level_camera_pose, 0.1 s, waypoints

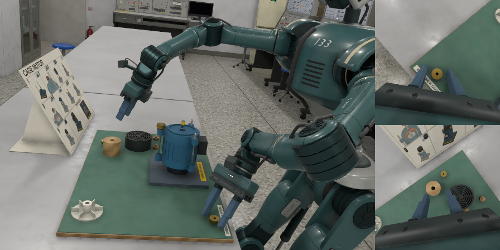R -159 391 1097, -39 91 12, 29 0 96, 40. L 124 509 754, -41 84 -36, -66 0 76, 46. Base. Camera 540, 4 35 94, 99 -11 0
R460598524461591512529500596040 L531627439459584464434500576046 B500500500

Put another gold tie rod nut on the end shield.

R452606531447585496492500600040 L531627439459584465435500576046 B500499500
